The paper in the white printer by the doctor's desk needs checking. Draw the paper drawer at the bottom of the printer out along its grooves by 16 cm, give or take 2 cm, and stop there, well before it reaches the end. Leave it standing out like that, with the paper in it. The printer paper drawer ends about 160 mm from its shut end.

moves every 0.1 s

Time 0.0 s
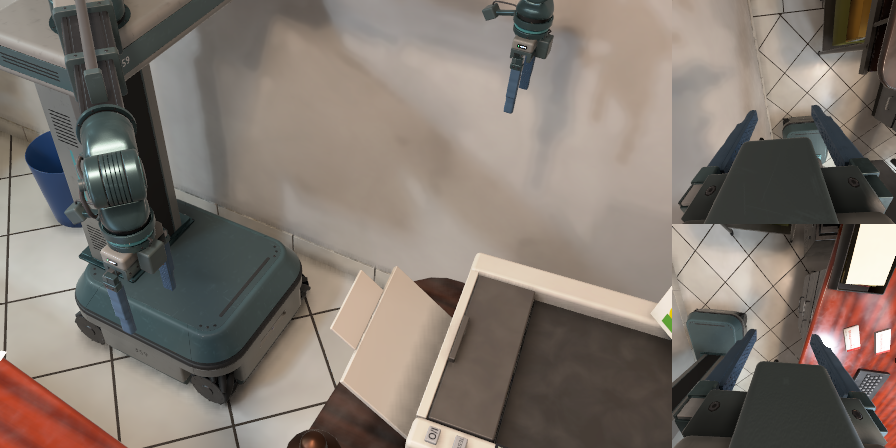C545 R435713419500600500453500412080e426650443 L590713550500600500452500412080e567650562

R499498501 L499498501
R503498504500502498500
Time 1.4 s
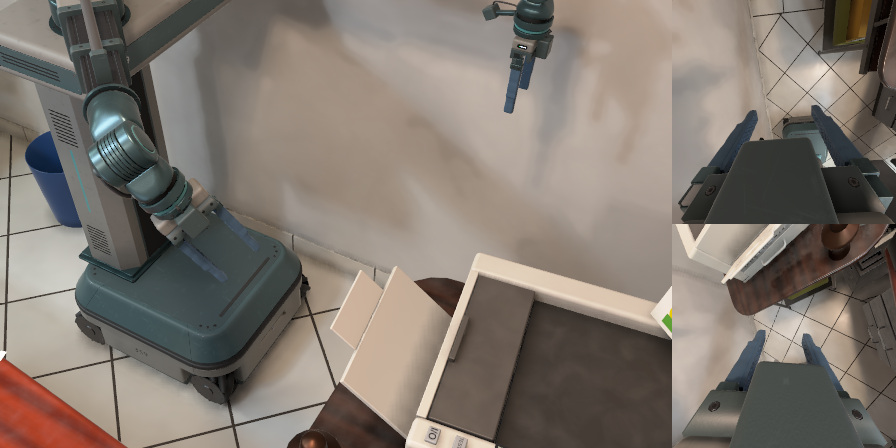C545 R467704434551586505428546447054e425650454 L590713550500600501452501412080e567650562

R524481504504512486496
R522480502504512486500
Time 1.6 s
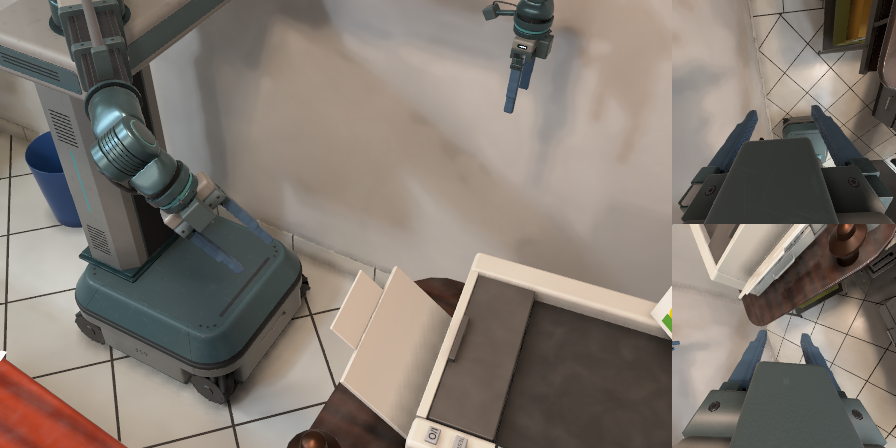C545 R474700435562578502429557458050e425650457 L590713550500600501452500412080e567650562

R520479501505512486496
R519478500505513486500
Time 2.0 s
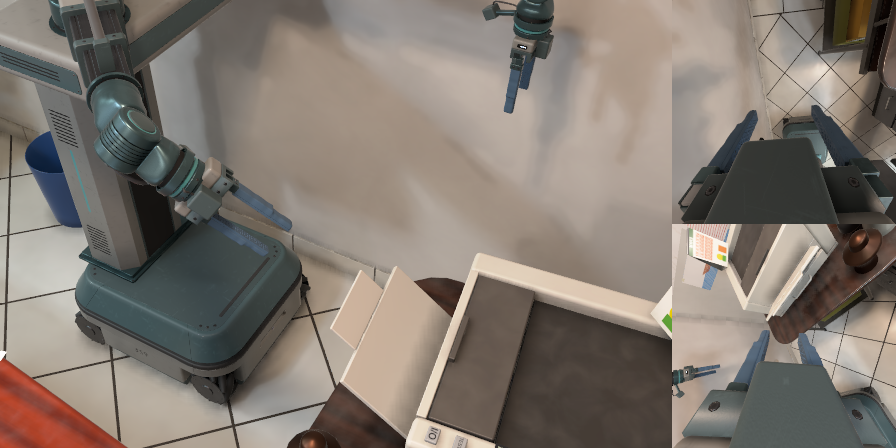C545 R482691434576565494436573476042e425650461 L590713550500600501452500412080e567650562

R514476496504512486496
R512476495504512486500
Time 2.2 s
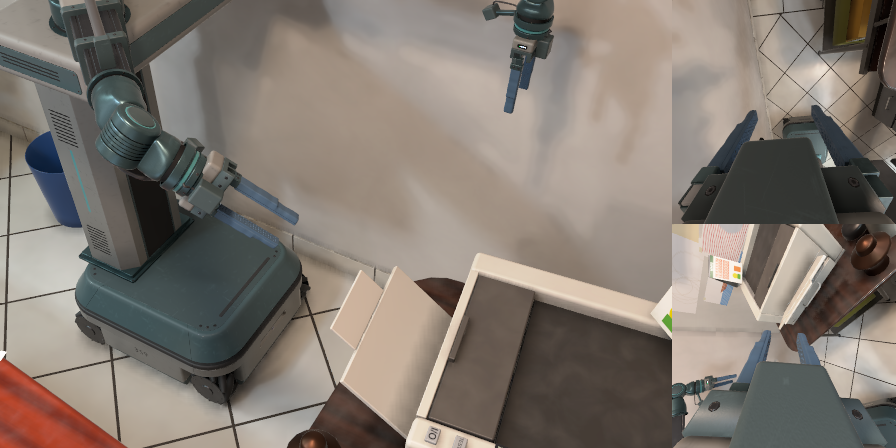C545 R485688433580559490440578482038e425650463 L590713550500600501452500412080e567650562

R511476494504512487496
R509475493504513486500
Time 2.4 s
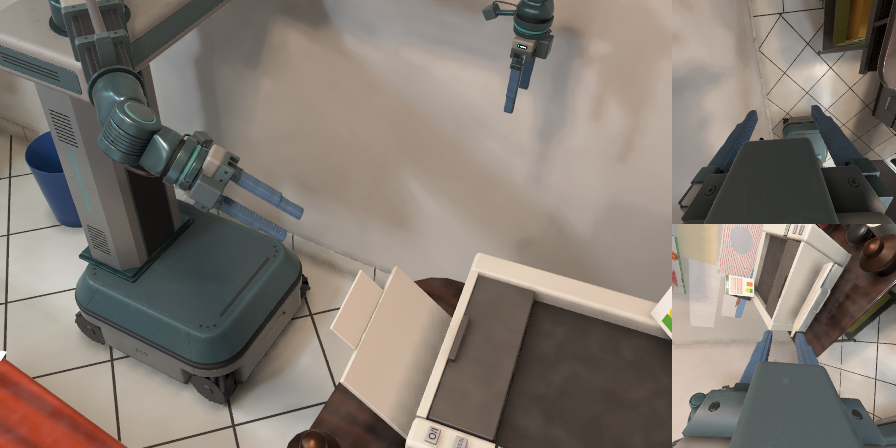C545 R487683432584551484447584490034e425650465 L590713550500600501452500412080e567650562

R507475493504513486496
R504475493504512486500
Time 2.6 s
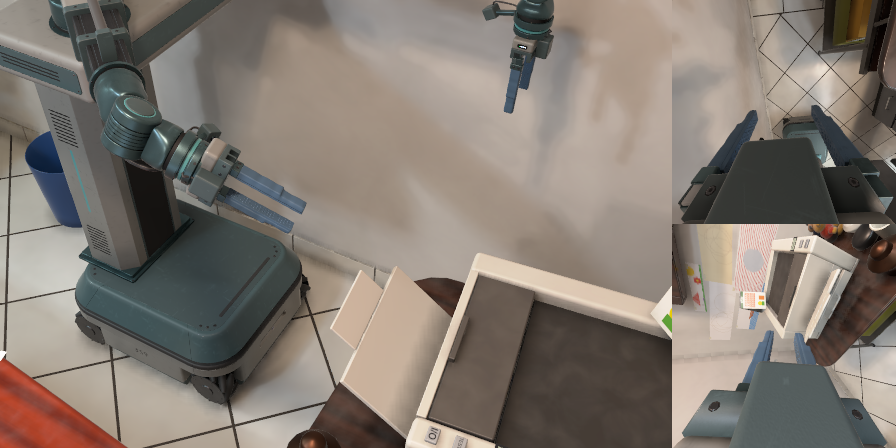C545 R490677429588541476457590500030e424650468 L590713550500600501452500412080e567650562

R502475492504512486500
R501478492504511488500
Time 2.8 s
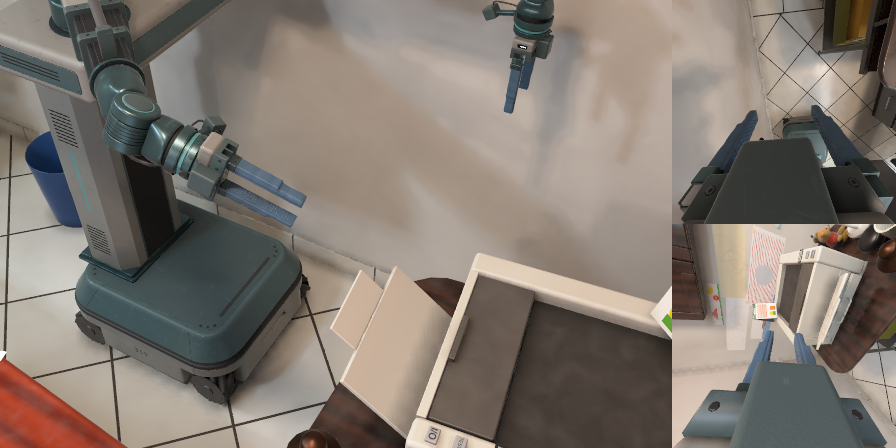C545 R490672427589534469467594507030e424650470 L590713550500600501452500412080e567650562

R500483494503508491500
R499489497501505495500
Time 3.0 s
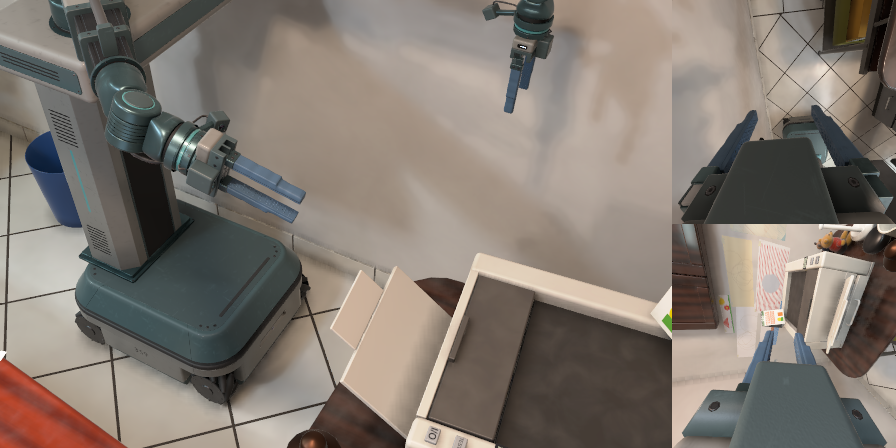C545 R490669426589529465473596510030e424650471 L590713550500600501452500412080e567650562

R499494499500502498497
R499497501500501499497
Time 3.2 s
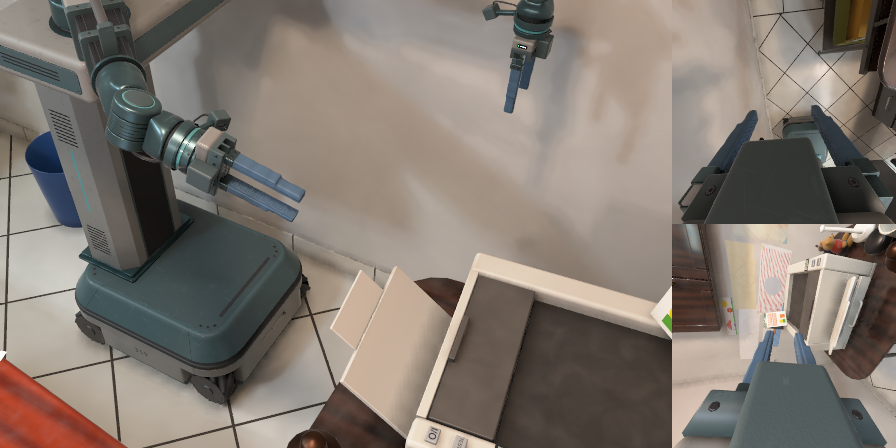C545 R490669426589528464474596511030e424650472 L590713550500600500452500412080e567650562

R499498501500500500497
hold
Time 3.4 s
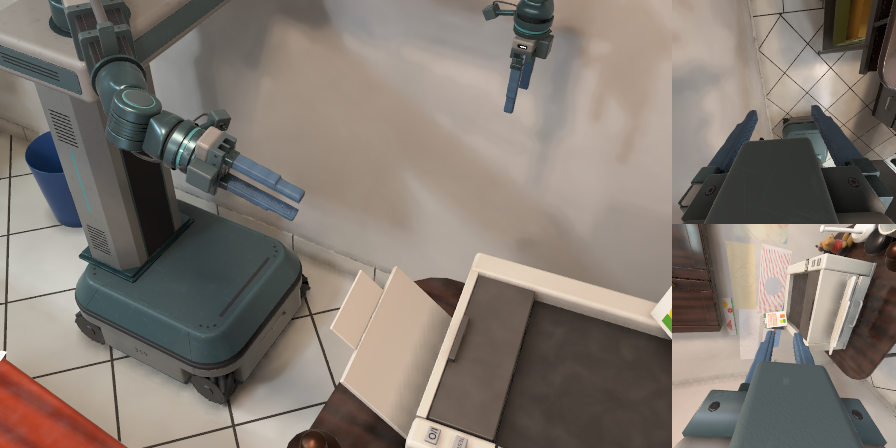C545 R490668426589528464474596511027e424650472 L590713550500600500452500412080e567650562

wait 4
R499498501
R498498502
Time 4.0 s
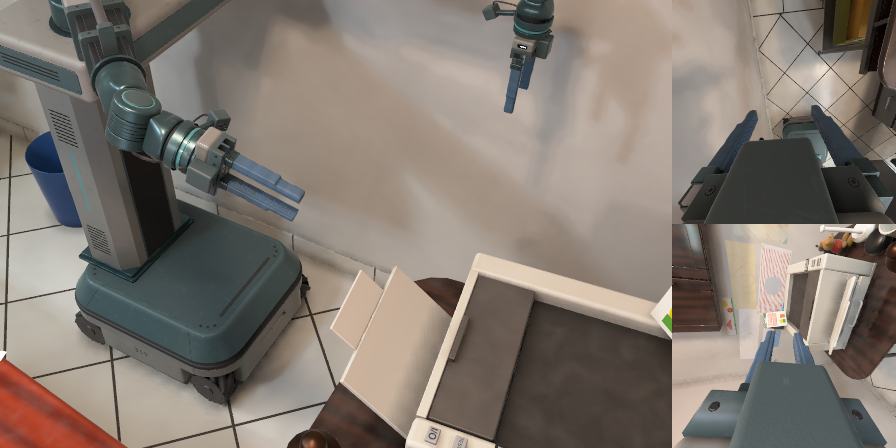C545 R490669426589528464474596511027e424650472 L590713550500600500452500412080e567650562

hold
hold
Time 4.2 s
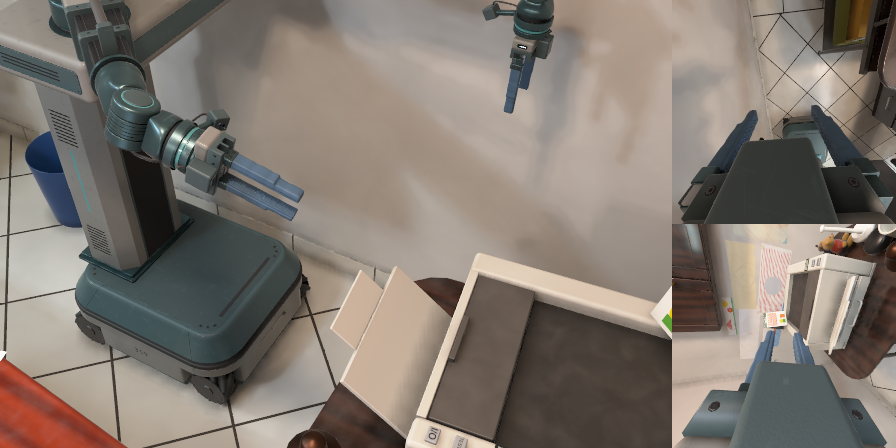C545 R490668426589528464474596511027e424650472 L590713550500600500452500412080e567650562

hold
L499499501
R500501501e501503500 L499502501e500503500
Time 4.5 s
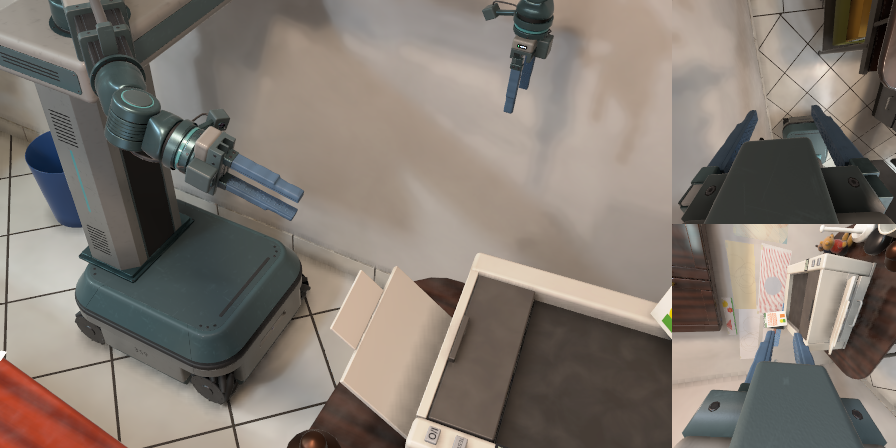C545 R490668426589528464474596511027e424650472 L590713550500600500452500412080e567650562

R500505501e501507500 L499506501e500507500
R499509501e500511500 L500510501e500511500
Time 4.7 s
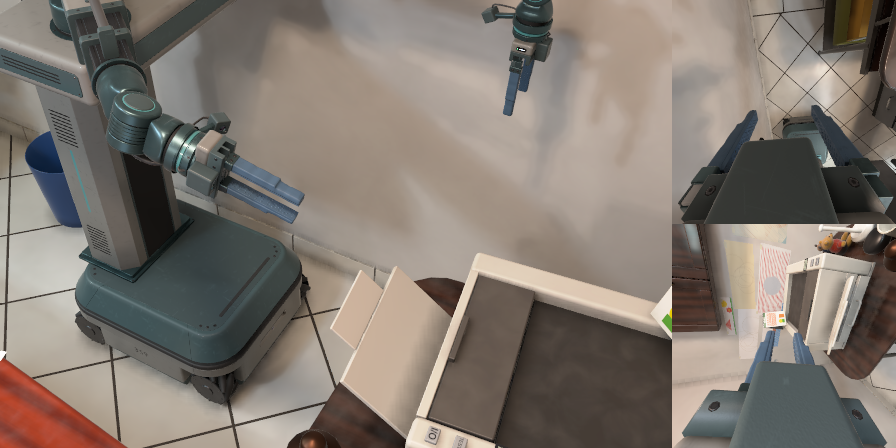C545 R490671426589528464474596511027e424652472 L590715550500600500452500412080e567652562

R499512501e500514500 L500513501e501514500
R499516501e500518500 L499516501e500518500
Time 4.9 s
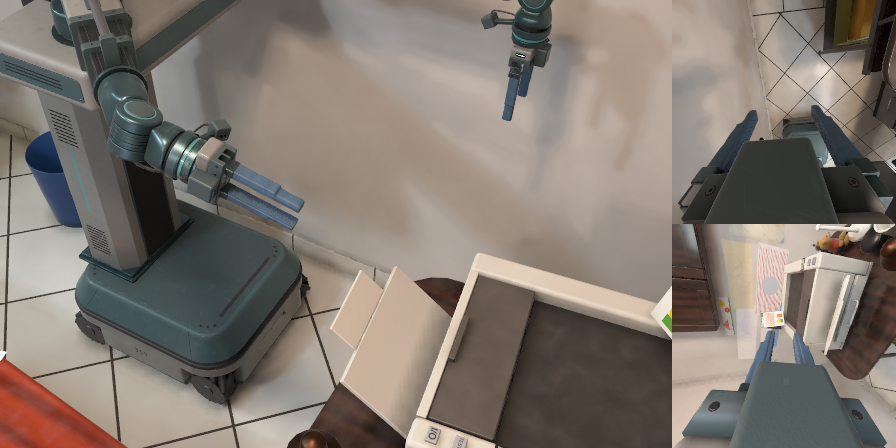C545 R490674426589528464474596511027e424655472 L590719550500600500452500412080e567655562

R499519501e501520500 L499519501e500520500
R499522501e501521500 L499522500e500521500
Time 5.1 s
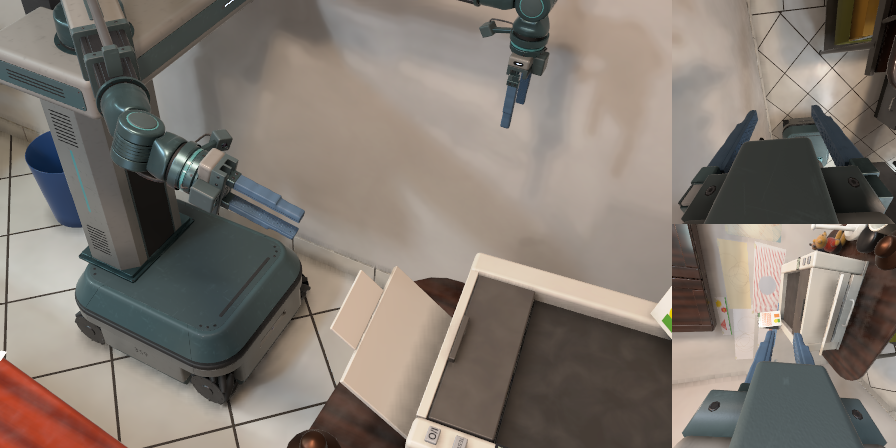C545 R490679426589528464474596511027e424659472 L590724550500600500452500412080e567659562

R499525501e501522499 L500525500e500522500
R500525501e501521499 L500526501e500521500
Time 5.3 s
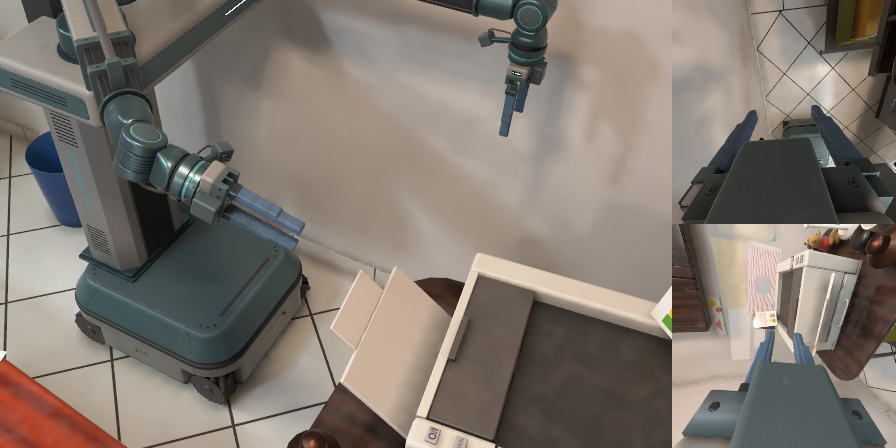C545 R490685426589530464473596511027e424664472 L590729550500600500452500412080e567664562

R500523501e501521500 L499526501e500521500
R499522501499500498500e501521500 L499527501e500521500
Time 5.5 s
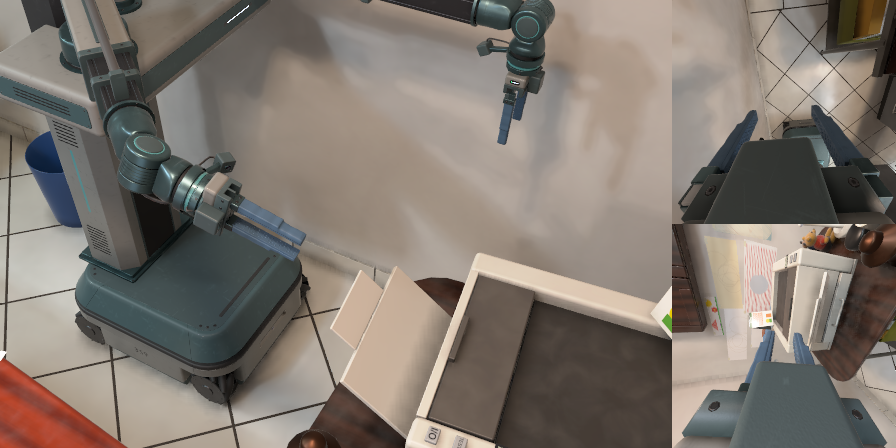C545 R490690426589530464472595511027e424669472 L590734550500600500452500412080e567669562

R499521501e500521500 L499526501e500521500
R499523501e501521500 L500527501e500521500
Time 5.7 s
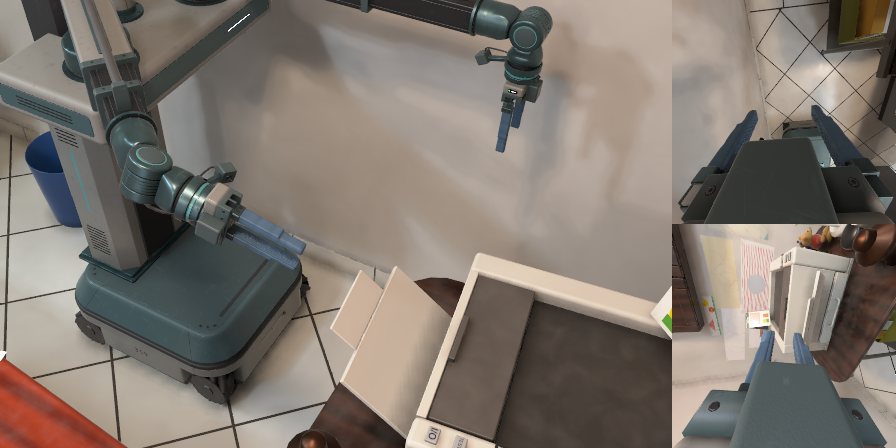C545 R490695426589529464473596511027e424674472 L590739550500600500452500412080e567674562

R499523501e501521500 L500527501e501521500
R500523501e501521500 L500527501e500521500
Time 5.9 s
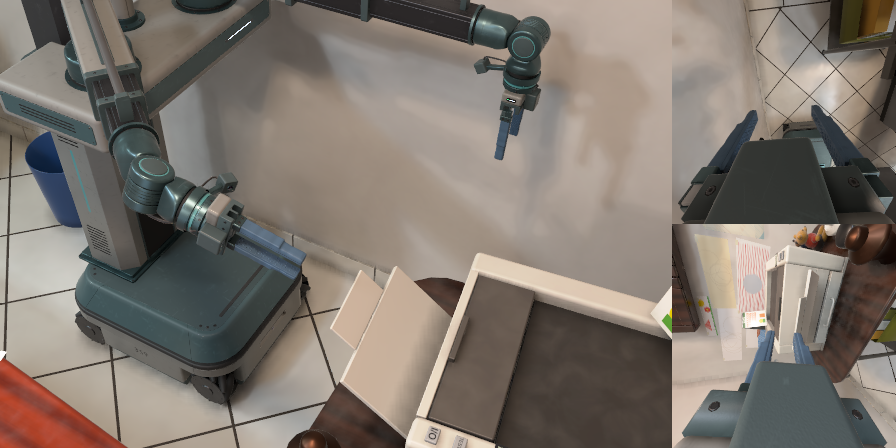C545 R490700426589530464472595511027e424679472 L590744550500600500452500412080e567679562

R500522500e501521500 L499527501e500521500
R499522500e500521500 L499527500e500521500
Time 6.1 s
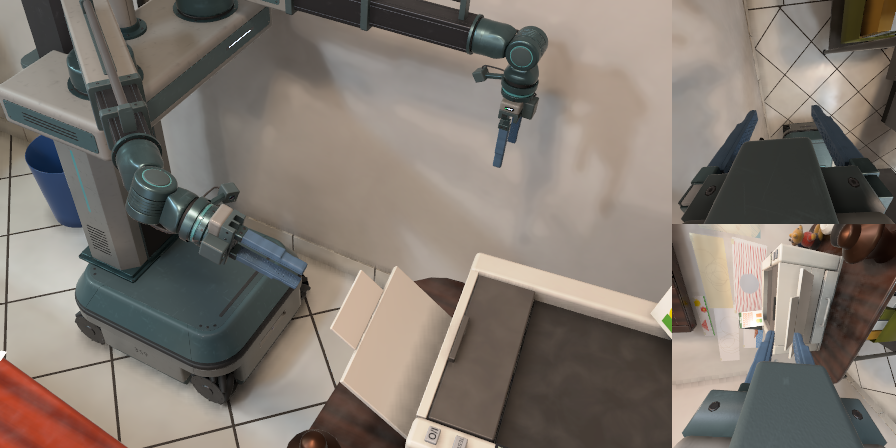C545 R490705426589530464473596511027e424684472 L590749550500600500452500412080e567684562

R499523501e500521500 L499527500e500521500
R499523501e501521500 L500527501e500521500
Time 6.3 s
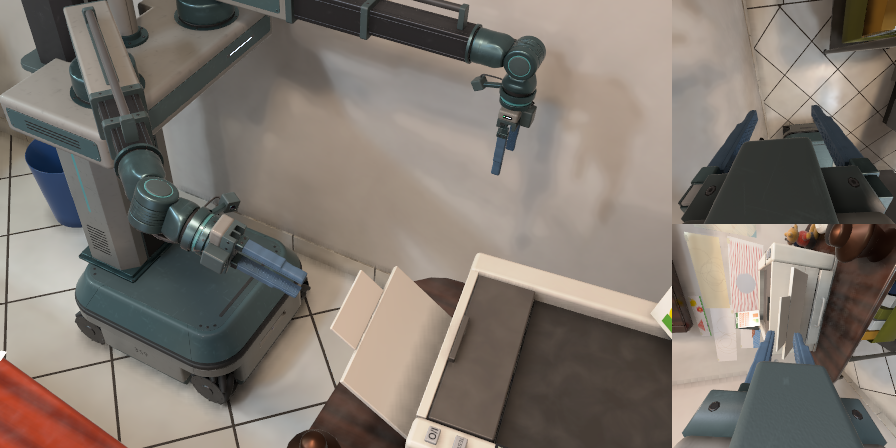C545 R490708426589530464472595511027e424689472 L590752550500600500452500412080e567689562

R499522501e500521500 L500526501e500521500
R499522501e500521500 L499526501e500521500
